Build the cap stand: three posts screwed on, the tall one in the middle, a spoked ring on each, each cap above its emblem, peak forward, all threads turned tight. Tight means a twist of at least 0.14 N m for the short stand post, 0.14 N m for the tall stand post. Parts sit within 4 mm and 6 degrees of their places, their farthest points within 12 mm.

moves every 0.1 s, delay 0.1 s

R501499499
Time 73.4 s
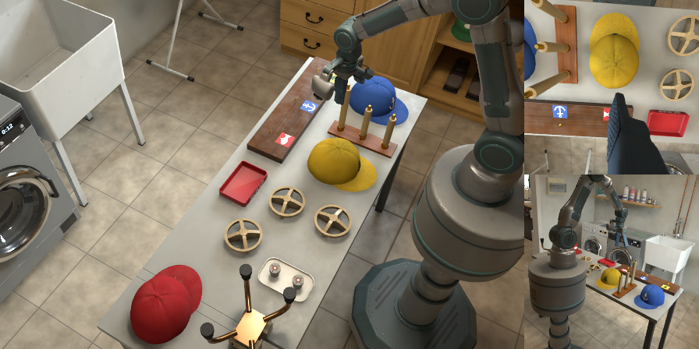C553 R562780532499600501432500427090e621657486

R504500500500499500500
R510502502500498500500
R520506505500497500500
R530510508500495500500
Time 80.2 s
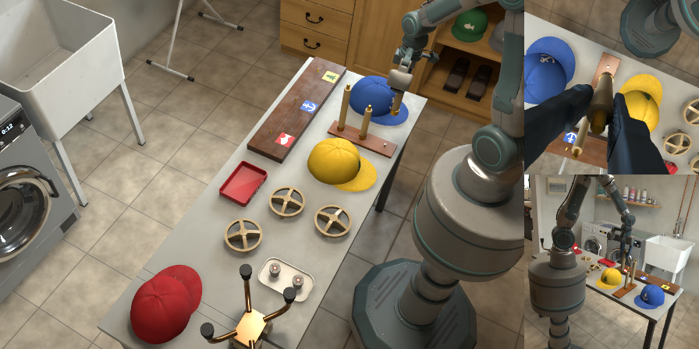C553 R613777547499600500461500408023e646649483

R481466517500478500500
R470480526499466500500
R463490533500458500500
R459496537500453500500
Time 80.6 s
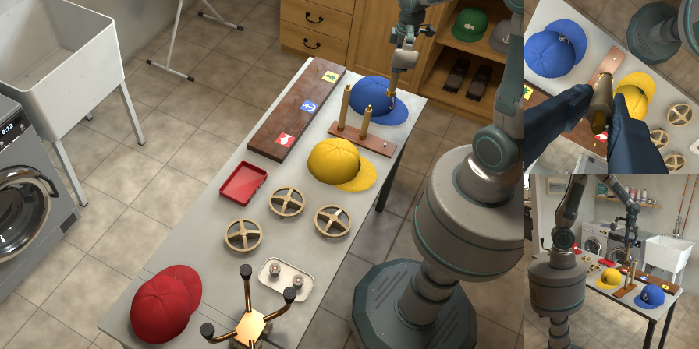C553 R604765555500600499496499400023e642651488

R458497538501451501500
R457497538501450502500
R457497537501450502500
R457497537501450501500
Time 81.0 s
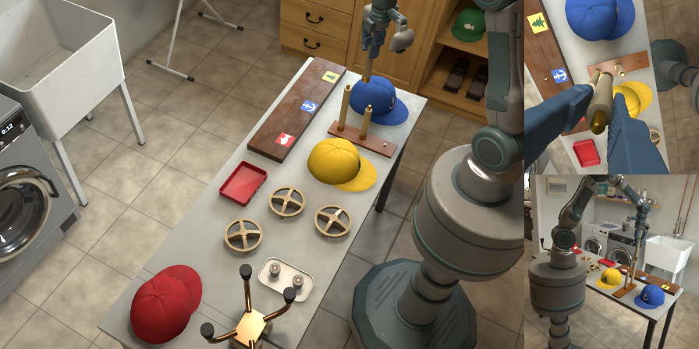C553 R586764572500600499562499422023e631659502

R457497538501450501500
R457497538501450501500
R457498537501450502500
R460498535501454502500
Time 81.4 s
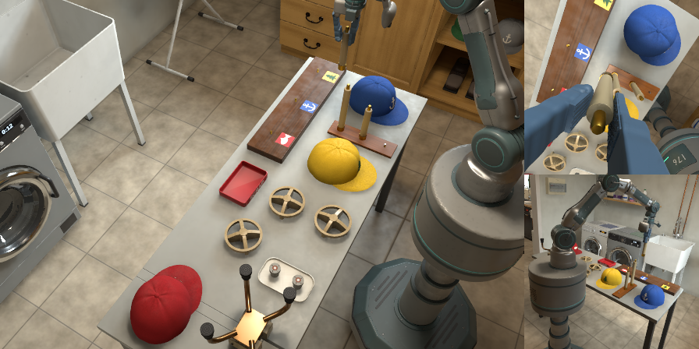C553 R568763588501600499598499482023e618673515

R465498531500459502500
R475497522501470501500
R484498513501480501500
R493497505501490501500
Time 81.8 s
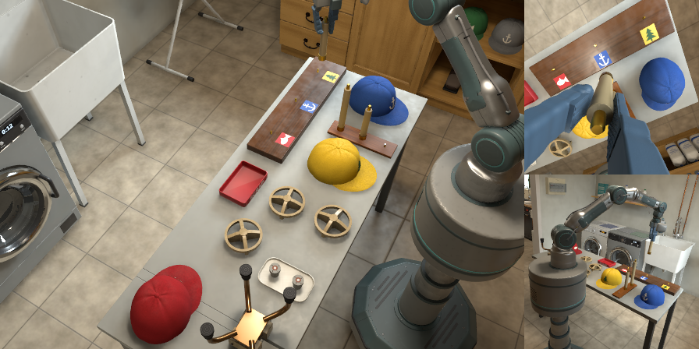C553 R555763600500600499594500533023e610687524

hold
hold
hold
B501499500
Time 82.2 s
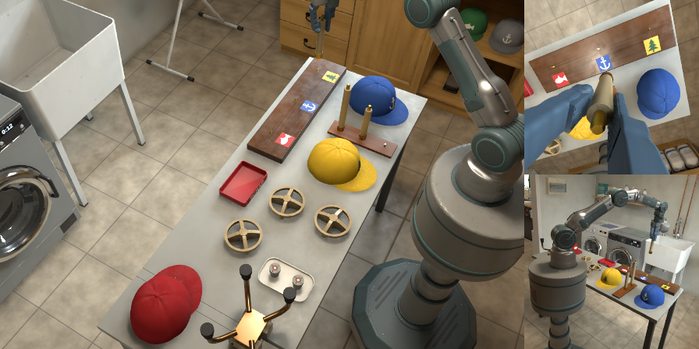C553 R554762601500600500592500539023e610687524

B505494500
B512484500
B522472500
B530461500
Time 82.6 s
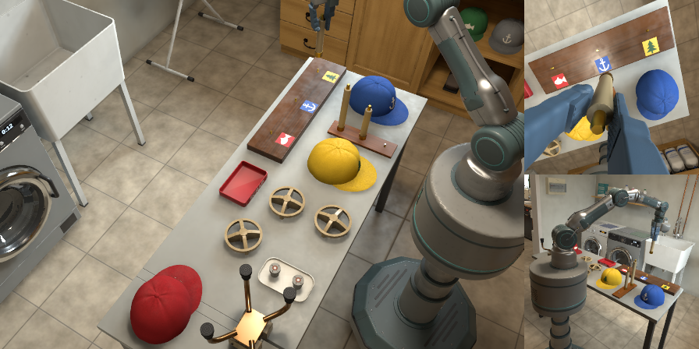C553 R554762605500600500592500539023e610688532

B535454500
B537451500
B538451500
B535454500
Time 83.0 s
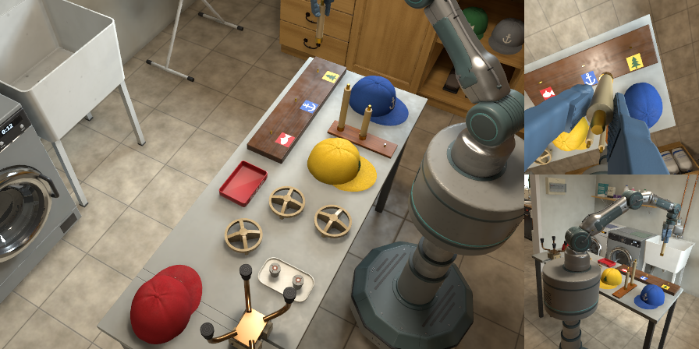C553 R557763630500600500592500539023e613688556

B530461500
B523471500
B514482500
hold
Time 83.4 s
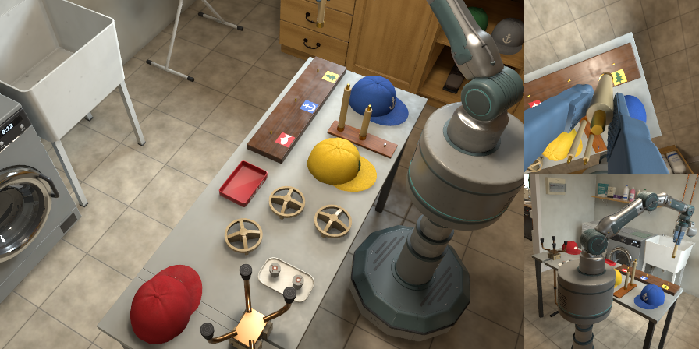C553 R559763649500600499592501539023e615687572

hold
hold
hold
hold
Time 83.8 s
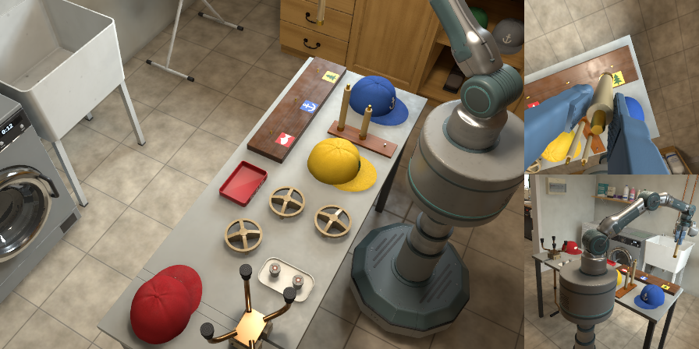C553 R559762649500600500592500539023e615687572

hold
hold
hold
hold
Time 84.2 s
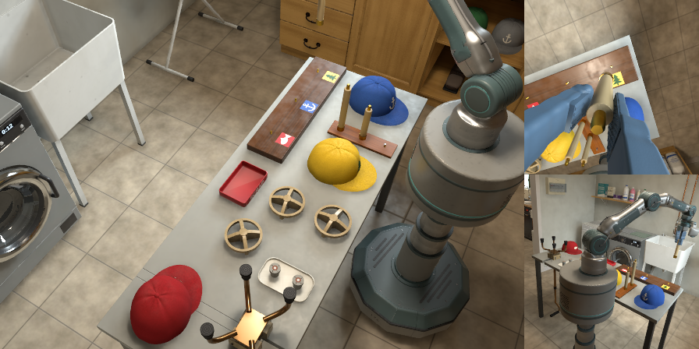C553 R559762649500600500592500539023e615687573

hold
R501505498
R502513498
R503527498
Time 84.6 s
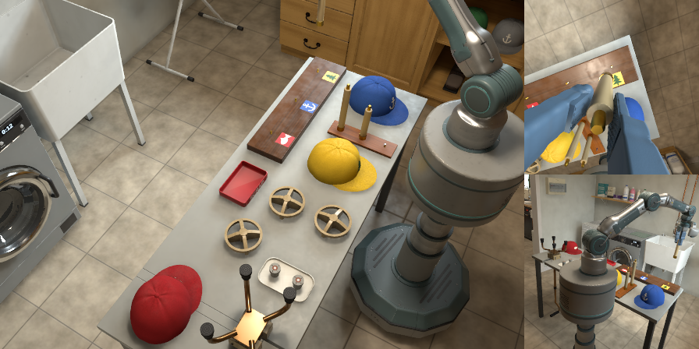C553 R559765649500600500592500539023e615688573

R504537498
R505547498
R506550498
R505551498
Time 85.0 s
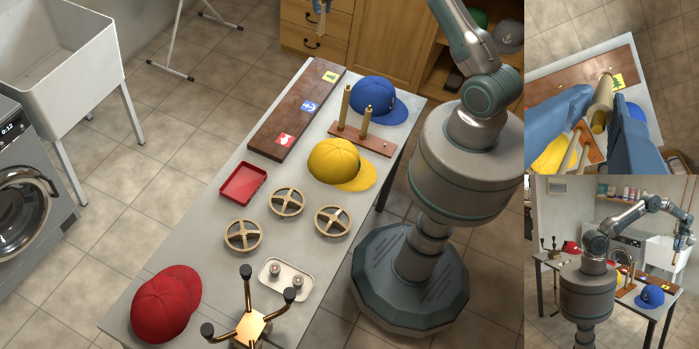C553 R561784649500600499592500539023e614691575

R504550498
R503548498
R502545498
R501540498
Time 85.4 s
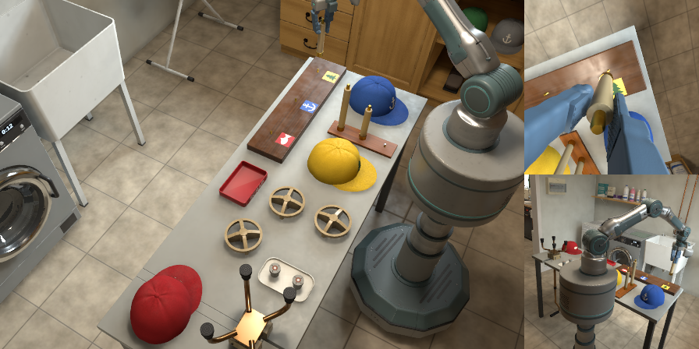C553 R562804649500600499592500539023e611699579

R501535498
R501525498
R500515499
R500505499
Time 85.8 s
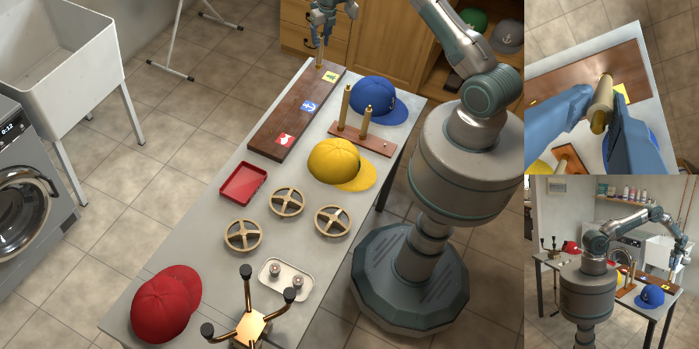C553 R562816649500600500592500539023e610704581

hold
hold
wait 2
R500499499
R500500499
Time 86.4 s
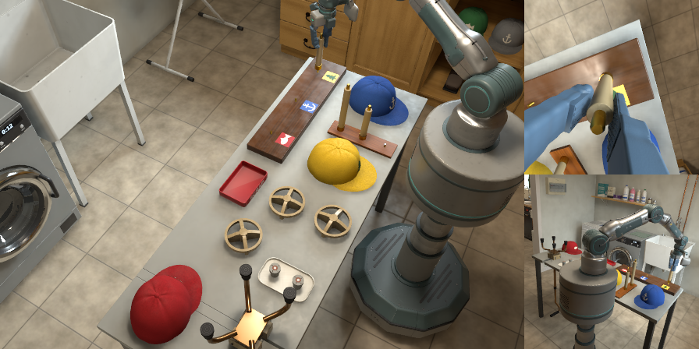C553 R562817649500600500592500539023e610705581

R500502499
R501503499
R501504498
R501504498
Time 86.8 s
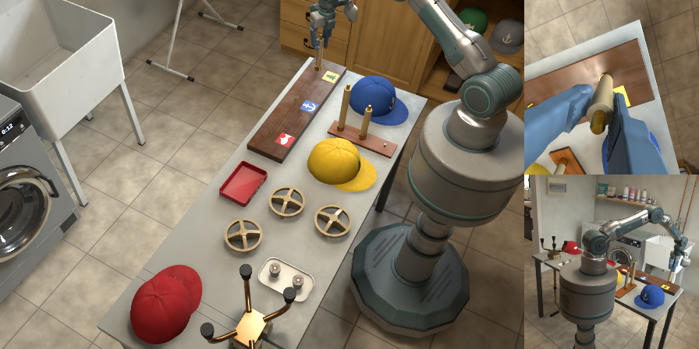C553 R562819649500600500592500539023e609706582

R500504498
R500504499
R500504499
R501505498
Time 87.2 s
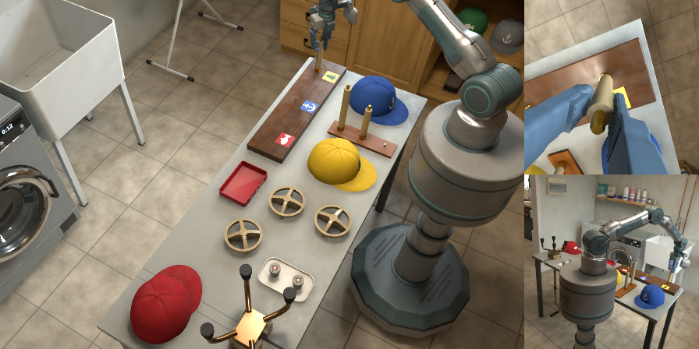C553 R562821649500600500592500539024e609708582

R501504498
R499498500
hold
hold
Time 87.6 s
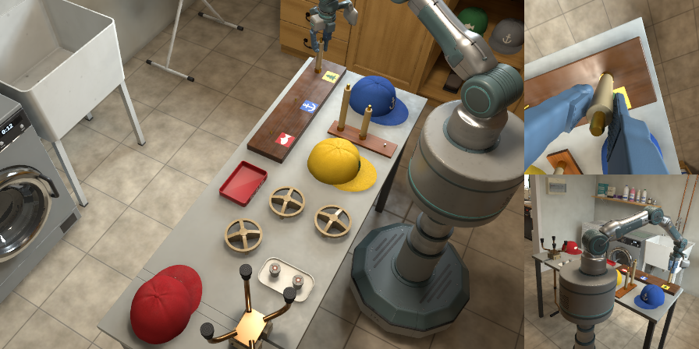C553 R562821649500600499592500539023e609708582

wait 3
R500498497501526500500
R501498494501551499500
R500498492501562499500
R499498493500563499500
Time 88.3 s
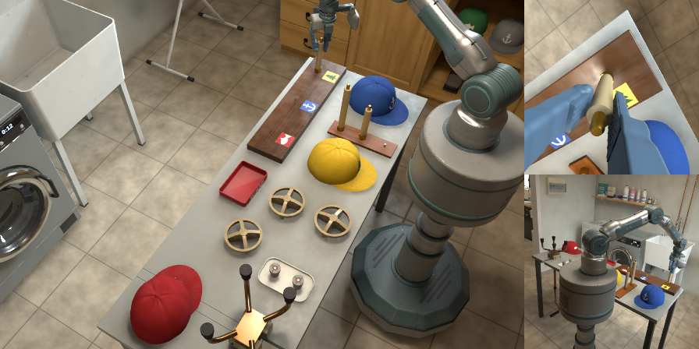C553 R562821647499600500600501495023e609706581

R497498493500563499500
R496498494500563499500
R495498495499563499500
R495498497499563499500
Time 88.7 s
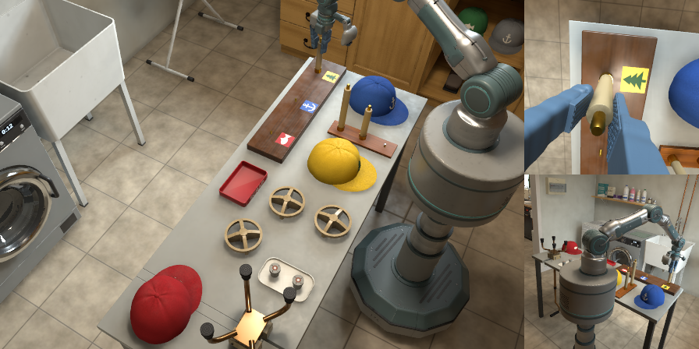C553 R560821645500600501558501418023e608705580

R495498498500562500500
R495498500500562500500
R495498501500563500500
R495498502500563500500
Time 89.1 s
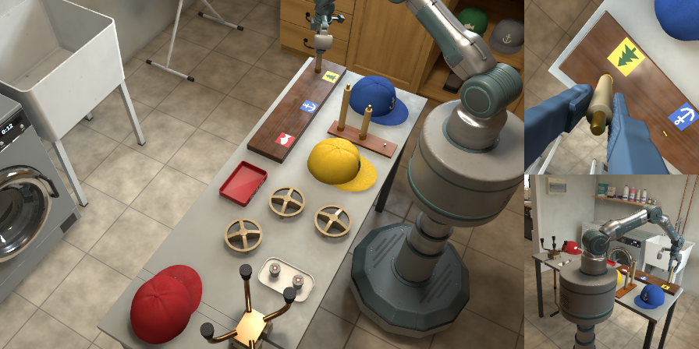C553 R558821645501600500473500404023e607707580

R496498504500563500500
R498498504501563500500
R499498505501563500500
R500498505501562500500
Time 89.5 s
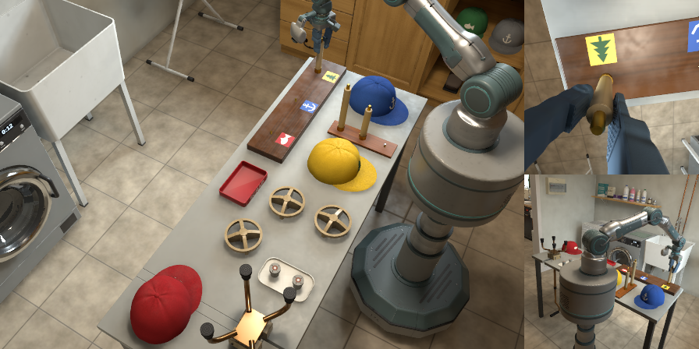C553 R556821647500600499408500462023e606710581

R502498505501562500500
R503498505501563499500
R505498504501563499500
R506498503501563498500
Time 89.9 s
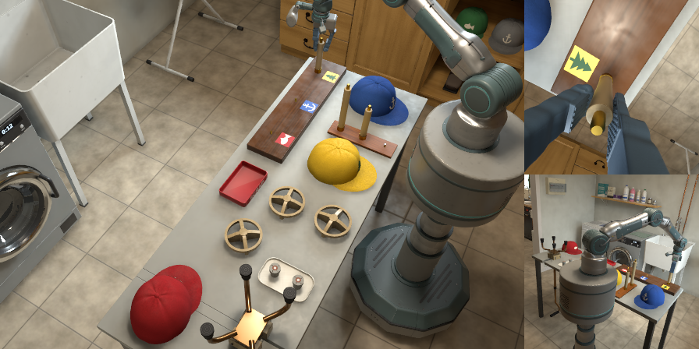C553 R557821650499600499413500549023e607711583

R507498502501562498500
R507498500501562498500
R507498499500562499500
R507498498500563499500
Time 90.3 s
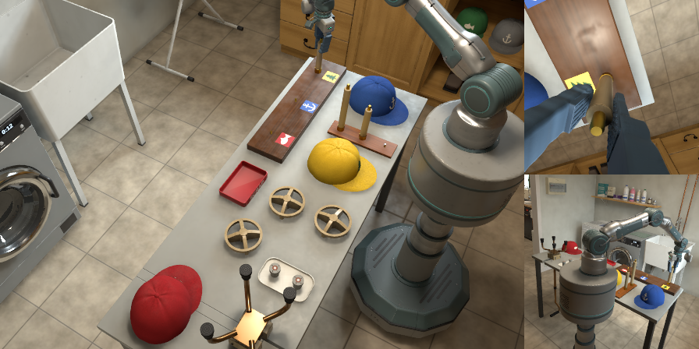C553 R559821651499600500483500599023e608710583

R507498496500563499500
R506498495500559499500
R504498496500538499500
hold
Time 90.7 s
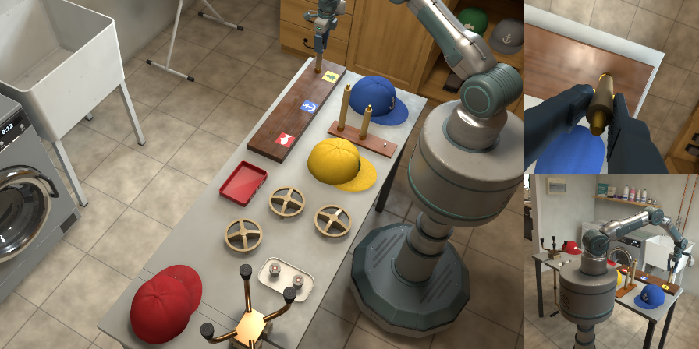C553 R561822650499600501563500578023e609708582

hold
hold
R501498500500500499510
R500498501500496499500
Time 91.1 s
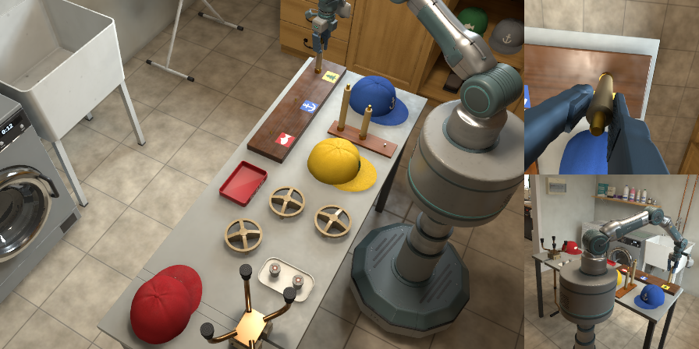C553 R561822650499600500566500575023e609708583

R498498503500475500500
R495499504499452500500
R493499503500440500500
R492499500500438501500
